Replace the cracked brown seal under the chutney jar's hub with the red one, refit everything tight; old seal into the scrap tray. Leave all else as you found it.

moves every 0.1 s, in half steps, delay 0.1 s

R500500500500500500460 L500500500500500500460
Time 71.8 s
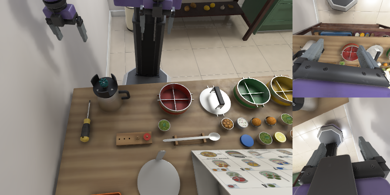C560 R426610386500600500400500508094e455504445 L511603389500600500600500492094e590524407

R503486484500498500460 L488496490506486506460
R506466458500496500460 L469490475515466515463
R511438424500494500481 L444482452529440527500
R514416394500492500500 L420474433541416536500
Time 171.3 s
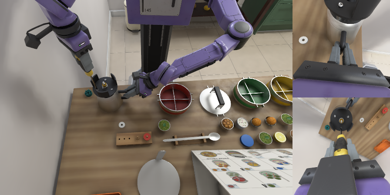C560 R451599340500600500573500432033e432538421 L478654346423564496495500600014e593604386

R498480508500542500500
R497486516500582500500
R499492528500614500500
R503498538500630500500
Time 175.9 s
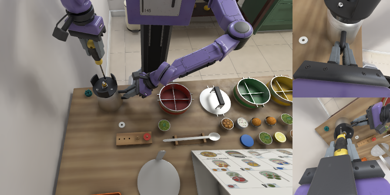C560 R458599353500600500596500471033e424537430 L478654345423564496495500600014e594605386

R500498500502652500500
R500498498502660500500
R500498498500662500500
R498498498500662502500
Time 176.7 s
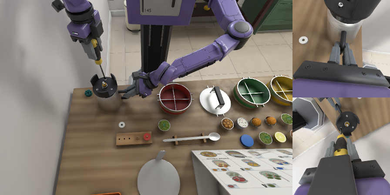C560 R458599353500600500458500409033e448526434 L478654345423564496494500600014e593604386

R498500500500662500500
R500498500500662500500
R500500500500658500500
R500506500500632500500
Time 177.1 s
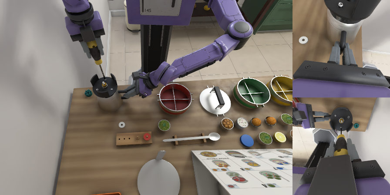C560 R457599353500600500403500477033e461526435 L478654345423564496494500600014e593604386

R500512500500592500500
R500512500500510498500e510502496
R498506500500430500500
R500504500500372500500
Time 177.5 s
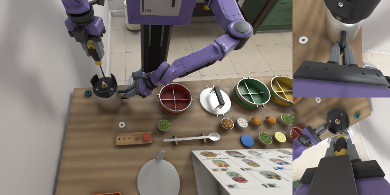C560 R457600353500600500402500519033e469527434 L478654345423564496494500600014e593604386

R500504500500346500500
R500504500500338500500
R500504500500334500500
R500504500500334500500
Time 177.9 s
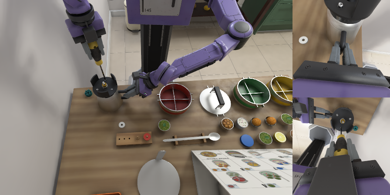C560 R457600353500600500418500442033e460526435 L478654346423564496494500600014e593604386

R502504500500334500500
R502504500500334500500
R502504500500334500500
R500504500500334498500
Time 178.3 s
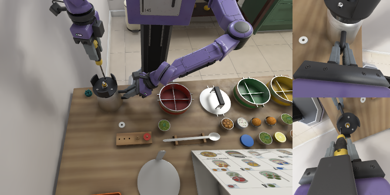C560 R458600353499600500494500400033e446527434 L478654346423564496494500600014e593605386

R500504500502334498500
R500504500502334498500
R500504500500342498500
R500504502500384498500
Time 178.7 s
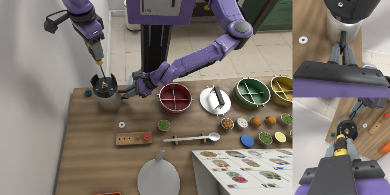C560 R458600353499600500574501433033e432532432 L478654346423564496495500600014e594605386

R498504502500432498500
hold
R500504500
hold
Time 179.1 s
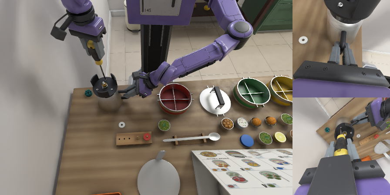C560 R458600353500600499594500467033e425536430 L478654346423564496495500600014e593605386

hold
R500498500502478500500
R500492500502470500500
R500492500502512498500
R500492500500574498500
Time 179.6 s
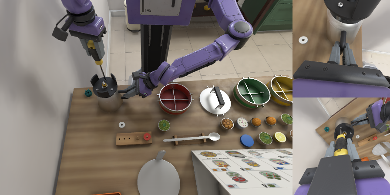C560 R458600353499600500597500474033e425537430 L478654346423564496495500600014e593604386

R500494500500628500500
R500496498500652502500
R500498498500660500500
R498498498500662500500
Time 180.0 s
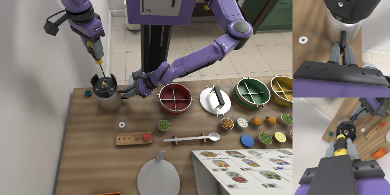C560 R458599353500600501571500430033e431532431 L478654346423564496495500600014e593604386

R498500500500662500500
R498498500500662500500
R498498500500662500500
R498498500500662500500
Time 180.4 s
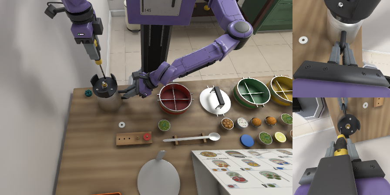C560 R458599353500600500490500401033e444527434 L478654345423564496495500600014e593604386

R498500500502662500500
R498500500502662500500
R500500500502662500500
R500500500500658500500
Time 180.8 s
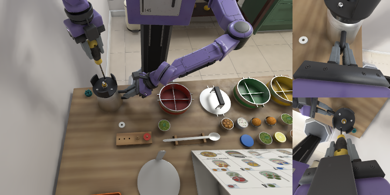C560 R457599353500600500416500446033e458526435 L478654345423564496495500600014e593604386

R500506500500632500500e568510494
R500510500500592500500
R500512500500510500500
R500508500500430500500
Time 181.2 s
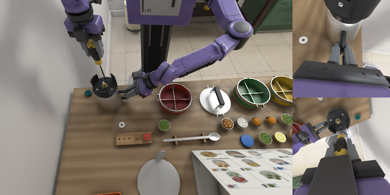C560 R457599353500600500402500519033e469527434 L478654345423564496495500600014e593604386

R500506500500372500500
R500506500500346500500
R500506500500338500500
R500506498500334500500
